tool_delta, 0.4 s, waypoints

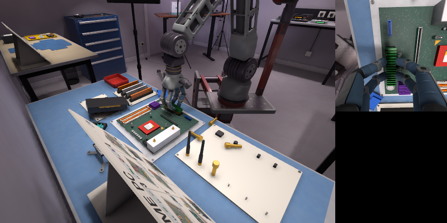R 21 400 606, 0 100 0, -73 0 -69, 16, tips 19 -15 146, 18 16 146, -18 16 146, -18 -16 145. Base. Camera 439, 0 59 81, 100 1 0

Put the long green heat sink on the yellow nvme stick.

R499500511501500498485t499520491i500471485m500471485r500529485 B500500500
